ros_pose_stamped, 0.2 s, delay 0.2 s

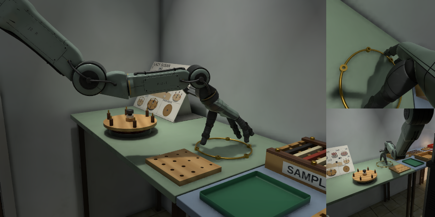R 738 -320 34, -7 -3 -100, 96 -29 -6, 115, tips 19 -14 147, 30 148 138, 6 183 122, -18 144 139. Base. Camera -20 -947 380, 60 77 -23, 79 -62 1
pose: {position: {x: 0.7378, y: -0.3203, z: 0.0337}, orientation: {x: -0.802, y: -0.597, z: 0.037, w: 0.011}}
gripper: {position: 0.1152}
thumb: {thumb_x: 0.0193, thumb_y: -0.0136, thumb_z: 0.1472}
index: {index_x: 0.0304, index_y: 0.1477, index_z: 0.1382}
middle: {middle_x: 0.0056, middle_y: 0.1833, middle_z: 0.1221}
ring: {ring_x: -0.0183, ring_y: 0.1435, ring_z: 0.1392}
base: {forward: 0.0000, left: 0.0000, turn_left: 0.000}

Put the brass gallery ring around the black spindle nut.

pose: {position: {x: 0.7386, y: -0.3197, z: 0.0157}, orientation: {x: -0.799, y: -0.600, z: 0.033, w: 0.011}}
thumb: {thumb_x: 0.0196, thumb_y: -0.0137, thumb_z: 0.1472}
index: {index_x: 0.0304, index_y: 0.1497, index_z: 0.1372}
middle: {middle_x: 0.0056, middle_y: 0.1827, middle_z: 0.1225}
ring: {ring_x: -0.0182, ring_y: 0.1430, ring_z: 0.1392}
